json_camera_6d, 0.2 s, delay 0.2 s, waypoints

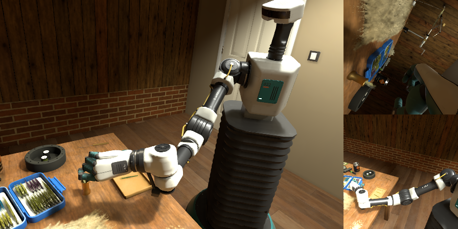R -236 144 643, -77 -9 63, -63 25 -74, 24, tips 16 20 106, 16 74 107, 7 44 74, -10 41 65, -22 40 58. Camera 540, 9 -92 -38
{"arm": {"position": [-0.236, 0.144, 0.643], "rotation": [0.090, 0.964, 0.251, -0.627, 0.250, -0.738], "gripper": 0.024, "thumb": [0.016, 0.020, 0.106], "index": [0.016, 0.074, 0.107], "middle": [0.007, 0.044, 0.074], "ring": [-0.010, 0.041, 0.065], "little": [-0.022, 0.040, 0.058]}}

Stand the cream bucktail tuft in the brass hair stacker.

{"arm": {"position": [-0.235, 0.142, 0.641], "rotation": [0.094, 0.963, 0.252, -0.626, 0.254, -0.737], "gripper": 0.023, "thumb": [0.016, 0.020, 0.106], "index": [0.017, 0.074, 0.107], "middle": [0.007, 0.044, 0.074], "ring": [-0.010, 0.041, 0.065], "little": [-0.022, 0.040, 0.059]}}
